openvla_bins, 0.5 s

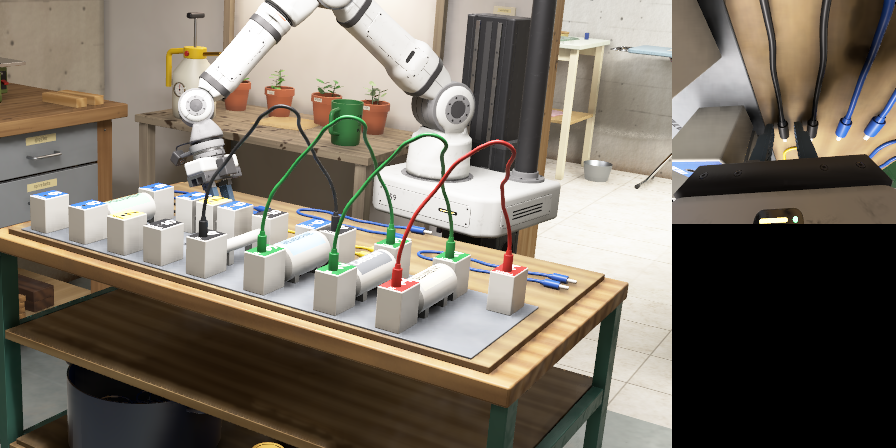R -217 -13 1933, 26 96 0, 54 -14 83, 28. Base. Camera 1424, 6 -96 -28

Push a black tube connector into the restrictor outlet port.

128 127 128 128 128 128 0 128 128 128
